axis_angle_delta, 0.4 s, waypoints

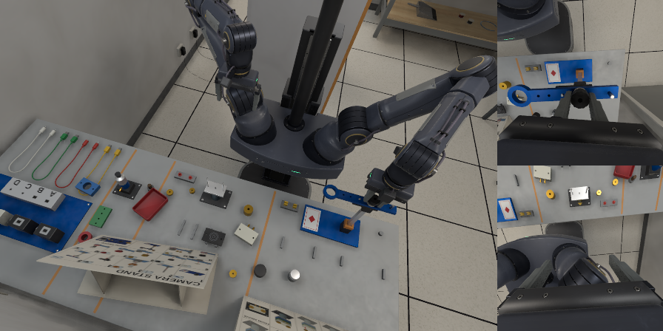R 155 -200 353, 0 0 -100, 0 -100 0, 110. L 317 291 269, 0 2 -100, 14 99 2, 32. Base. Camera 778 -17 1002, -52 -10 -85, -29 95 7

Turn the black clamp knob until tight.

right position: 0.0 0.0 0.0
left position: 0.0 -0.1 0.1; rotation: -0.62 0.75 0.22 0.2; gripper: 4.4
base: 0.0 0.0 0.0
